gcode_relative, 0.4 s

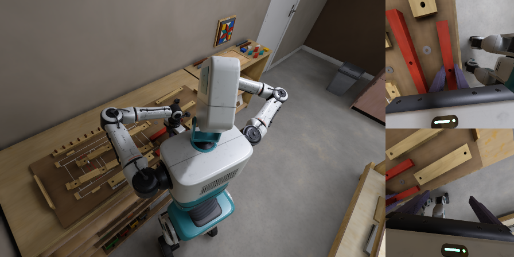R 360 -301 157, 0 0 -100, -30 -96 0, 128. L 350 -25 34, 0 0 -100, -97 -25 0, 27. Base. Camera -257 309 984, 52 -39 -76, -50 -86 11

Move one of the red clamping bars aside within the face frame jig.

T2 G91 G1 X0.0 Y0.0 Z0.0 A0.0 B0.0 C0.0 S37.4
